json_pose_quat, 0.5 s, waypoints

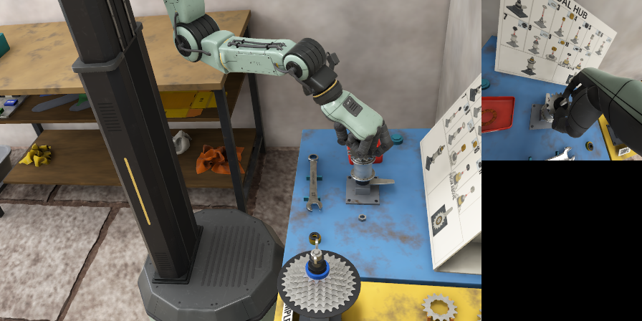R 538 -261 946, 0 11 -99, 87 -49 -6, 13, tips 23 36 129, 23 82 130, 8 54 75, -14 51 68. Base. Camera 490 -1179 1679, -20 76 -62, 98 14 -14
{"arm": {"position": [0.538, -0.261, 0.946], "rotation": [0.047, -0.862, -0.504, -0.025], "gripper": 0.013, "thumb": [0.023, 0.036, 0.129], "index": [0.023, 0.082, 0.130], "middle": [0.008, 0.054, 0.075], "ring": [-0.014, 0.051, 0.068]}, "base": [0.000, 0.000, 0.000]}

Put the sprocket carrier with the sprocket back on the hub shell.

{"arm": {"position": [0.539, -0.261, 0.940], "rotation": [0.046, -0.862, -0.504, -0.025], "gripper": 0.000, "thumb": [0.024, 0.045, 0.125], "index": [0.024, 0.074, 0.127], "middle": [0.008, 0.054, 0.076]}}
